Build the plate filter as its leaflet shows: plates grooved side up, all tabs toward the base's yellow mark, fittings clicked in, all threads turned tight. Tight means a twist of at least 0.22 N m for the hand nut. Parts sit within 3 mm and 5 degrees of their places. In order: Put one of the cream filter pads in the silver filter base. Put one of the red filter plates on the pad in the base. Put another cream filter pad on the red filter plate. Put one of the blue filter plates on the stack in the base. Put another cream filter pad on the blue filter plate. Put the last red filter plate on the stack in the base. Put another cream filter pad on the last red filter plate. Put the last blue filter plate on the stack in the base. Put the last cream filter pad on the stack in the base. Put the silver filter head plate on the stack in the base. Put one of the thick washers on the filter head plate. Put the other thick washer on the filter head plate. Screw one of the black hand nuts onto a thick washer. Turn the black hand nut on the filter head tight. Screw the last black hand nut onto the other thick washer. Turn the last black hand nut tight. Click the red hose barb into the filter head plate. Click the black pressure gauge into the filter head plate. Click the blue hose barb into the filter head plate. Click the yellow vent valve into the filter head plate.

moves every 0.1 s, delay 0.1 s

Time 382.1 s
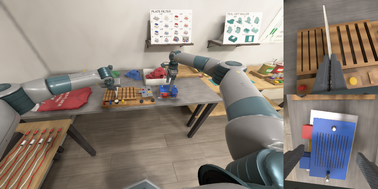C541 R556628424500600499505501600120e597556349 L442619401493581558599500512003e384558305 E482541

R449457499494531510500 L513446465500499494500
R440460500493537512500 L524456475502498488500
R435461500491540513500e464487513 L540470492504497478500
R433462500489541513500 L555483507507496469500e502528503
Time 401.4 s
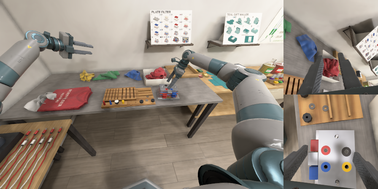C540 R550623419466594502519505598105e613561341 L409552425551535578543411512034e367558292 E482541

R428498474492526488500
R430502474492527488500e454489526
R436515475493527488500
R443529477495527487500
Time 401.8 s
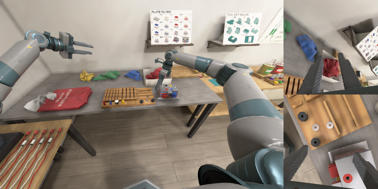C541 R528623411480598501548508588105e602558347 L409552425551535578543411512034e367558292 E482541

R451545480496527487500
R458553483497526488500
R467548487498522490500
R476536490499516493500
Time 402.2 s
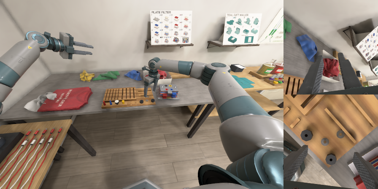C541 R512638405495600501572503569105e586560354 L409553425551535578543411512034e367558292 E482541

R486521493500510496500
hold
hold
hold
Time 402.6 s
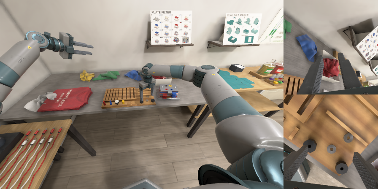C541 R507645403500600500580500560105e578564356 L409553425551535578543411512034e367558292 E482541

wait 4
R501499500
hold
hold
hold
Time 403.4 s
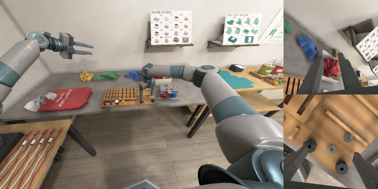C541 R507645403500600500580500560105e578564356 L409553425551535578543411512034e367558292 E482541

R500499499500500500460
R500499499500500500460
R500499499500500500460
R500499499500500500471
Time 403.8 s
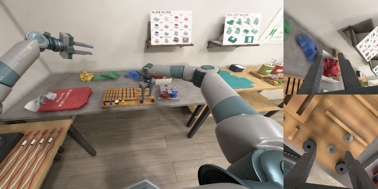C541 R507645403500600500580500560053e578564356 L409553425551535578543411512034e367558292 E482541

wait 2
R501500498
R501505498
R502512499
R502519499
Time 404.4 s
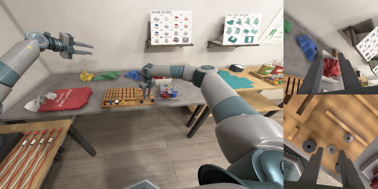C541 R507646403500600500580500560036e578564356 L409553425551535578543411512034e367558292 E482541

R502522499
R501519499
R501513499500500500494
R500506499
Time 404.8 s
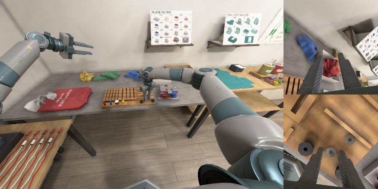C541 R508653403500600500580500560036e577568355 L409553425551535578543411512034e367558292 E482541

hold
hold
R500500499500500500491
hold
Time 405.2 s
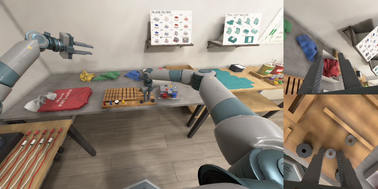C541 R508654403500600500580500560030e577569356 L409553425551535578543411512034e367558292 E482541

R500499499
R500497499
R501493499
R503485500500503500500
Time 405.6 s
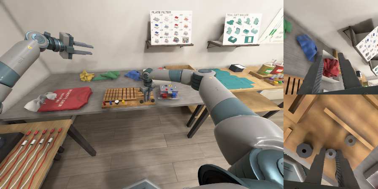C541 R508654403500600500580500560024e577569356 L409553425551535578543411512034e367558292 E482541

R507476501500507500500
R515463504500517500500
R525452507500527500500e515475498
R535444510500537500500
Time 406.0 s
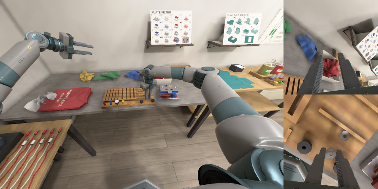C541 R511646404500600500586500551024e579566355 L409553425551535578543411512034e367558292 E482541

R542442512500543500500
R550449514500546500500
R557460516500547500500
R564474519499547500500
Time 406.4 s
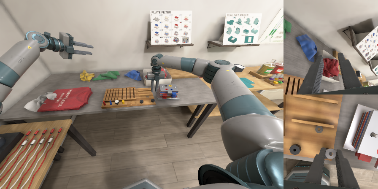C541 R524629409500600500600500506024e588556353 L409553425551535578543411512034e367558292 E482541

R570484521499547500500
R574491522499548500500
R575493523500547499500
R574494522500547499500
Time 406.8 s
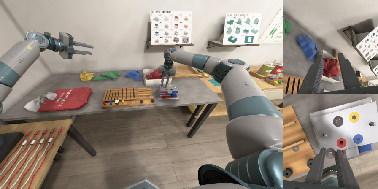C541 R547624416499600499589500454024e598554349 L409553425551535578543411512034e367558292 E482541

R570495521501544499500e513498493
R559500517501537499500e507499497
R544505512501528499500
R526509507
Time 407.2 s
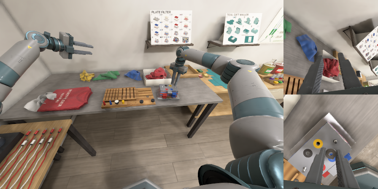C541 R568622423499600499558500418024e604553346 L409552425551535578543411512034e367558292 E482541

R512509503500508499500
R504506500
hold
R499500498
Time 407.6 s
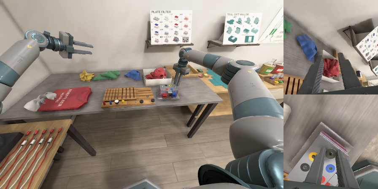C541 R573625425500600499549499413024e605554345 L409552425551535578543411512034e367558292 E482541

hold
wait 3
R498498498
hold
hold
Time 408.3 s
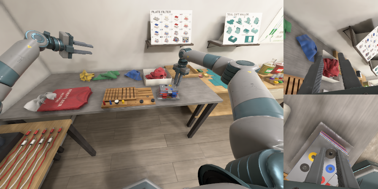C541 R573626425500600499549499413024e605554345 L409552425551535578543411512034e367558292 E482541

hold
R498499498501500500500
R497499497
R497501497
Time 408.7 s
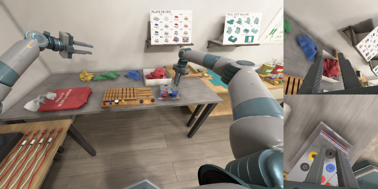C541 R573626424500600500549500413024e605554345 L409552425551535578543411512034e367558292 E482541

R498503497
R499506498
R499508498
R500509499
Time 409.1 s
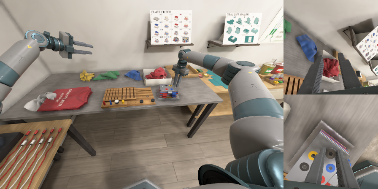C541 R572627424500600500549500413024e606554345 L409552425551535578543411512034e367558292 E482541

R500509498
R500508498
R499507498
hold
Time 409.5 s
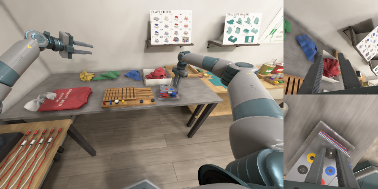C541 R572630424500600500549500413024e606556345 L409552425551535578543411512034e367558292 E482541

R499501499
hold
hold
R500498499500500500512
hold
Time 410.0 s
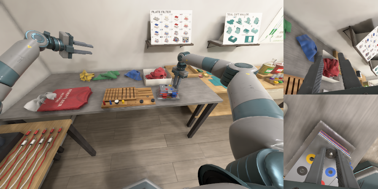C541 R572631424500600500549500413024e606556345 L409552425551535578543411512034e367558292 E482541

hold
hold
R499495498
R498489498501499500500
R491481497501496500495
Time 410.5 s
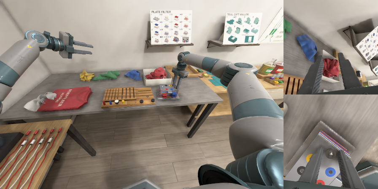C541 R572631424500600500549500413036e605556345 L409552425551535578543411512034e367558292 E482541

R479473496500490500500
R461471493500482500500
R444473491500474500500
R433479489500469500500
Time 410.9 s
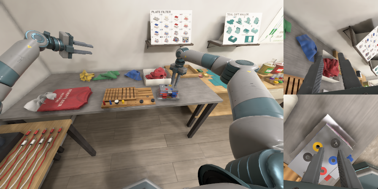C541 R565623423500600501559501420031e604554346 L409552425551535578543411512034e367558292 E482541

R429486488500466500500
R429499489500465500500
R432515489500464500500
R436531489500464500500
